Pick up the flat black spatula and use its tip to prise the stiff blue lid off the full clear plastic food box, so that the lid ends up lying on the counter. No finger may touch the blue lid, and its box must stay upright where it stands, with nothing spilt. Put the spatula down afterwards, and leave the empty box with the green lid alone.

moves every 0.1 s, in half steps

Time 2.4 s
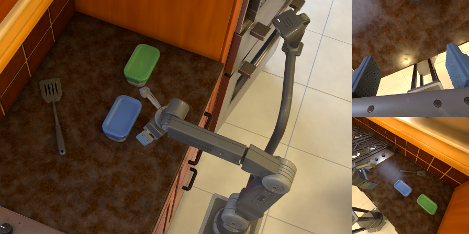C558 R505847450468592522561502579094

R500500500500500500495
R487498509502502501500
R468496524504506502491
R444496542507510504500
R426498555511512505492
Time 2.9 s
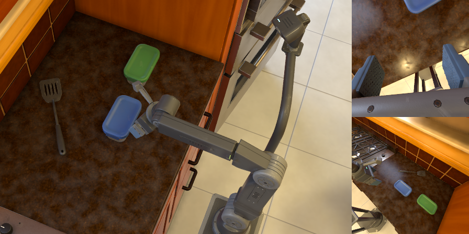C558 R497846456468591527565500576082

R416502563513512506500
R412506566513512506497
R410510565513512506500
R411514564512512508500
R412520562512512508500
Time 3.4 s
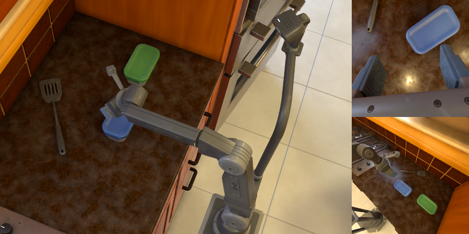C558 R474849473467586540573496568079

R412526562512510508495
R411532559514508509500
R414538558513508511500
R416544555511508510500
R418548554511508510495
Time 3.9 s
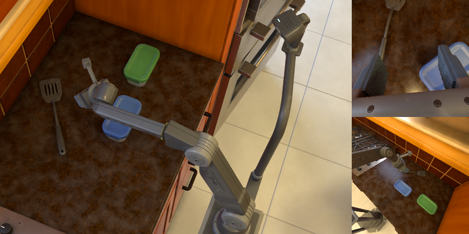C558 R451859488465579551579495562069

R420554550511506510500
R422560546511504510497
R425566544510504512500
R429570541510504512497
R432576538508502511500
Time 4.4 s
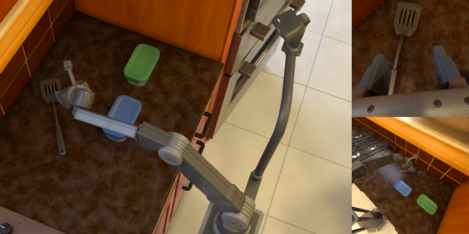C558 R432875500461571559582497558063

R436582536508500511495
R445586531507500508500
R451586527507500508497
R463576522505500507500
R475560515
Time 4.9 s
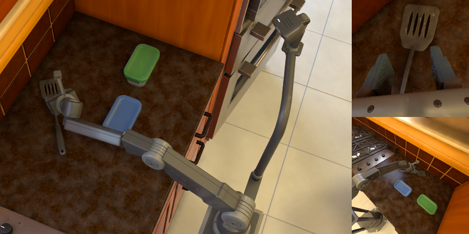C558 R420897507457565562582499557055

R487534509501500503500
R494514504
hold
hold
R495516502500500500494
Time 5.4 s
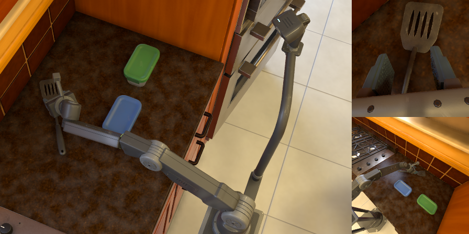C558 R418900508456564563582500557055

R489532504500500500492
R488540505
R488534505
R493528505
R496522505
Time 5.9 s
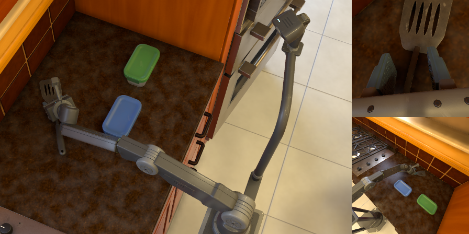C558 R416908509456565563582500557047

R498510504
R499506502
hold
R500500500500500500460
R500500500500500500460
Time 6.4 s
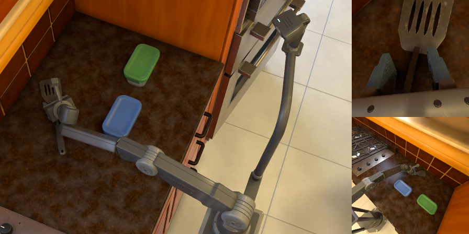C558 R415910509456564563582500557047

R500500500500500500460
R500500500500500500460
R500500500500500500466
hold
R500500500
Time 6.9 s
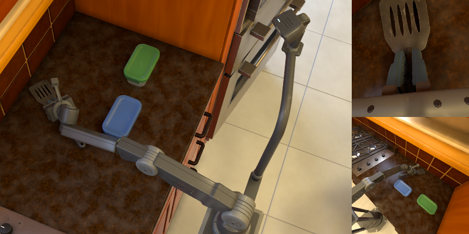C558 R415909509456564563582500557009

hold
hold
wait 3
R503474504502500501500
R508446511505500503500
R521420526509500504500
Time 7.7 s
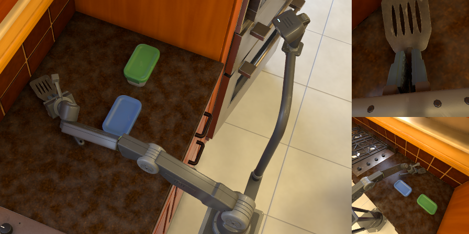C558 R417902511455562564582499557009

R533414538510498503500
R546410547513498502500
R556416550513498500500
R565424549514496498500
R569428549514494498500
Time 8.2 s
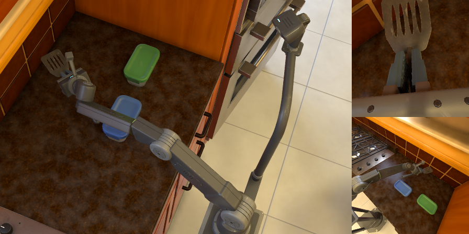C558 R430881523453554570580493559009

R576432546515494496500
R580436541515494496500
R584440537515492496500
R590446530514490494500
R596452522512490493500
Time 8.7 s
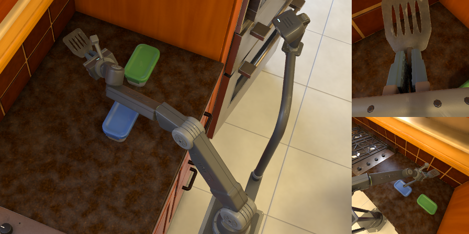C558 R453865533450546573575481564009

R599460515512488490500
R602466505512486490500
R605474495510484489500
R606484483507484490500
R604492473505482489500
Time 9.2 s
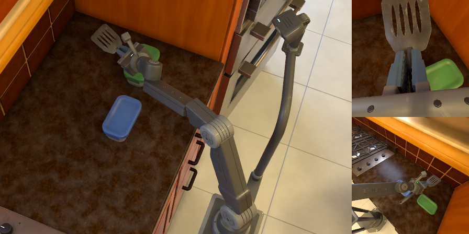C558 R480857532443544570563468571009

R601502462503480488500
R597514452502478487500
R589522441499478488500
R582530433496478489500
R575536428492478489500
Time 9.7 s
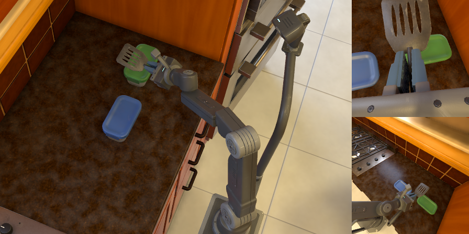C558 R504862517435549558545463581009

R569542422489476490500
R562548419489476490500
R555552415486476491500
R547556414484476492500
R542562414479478492500
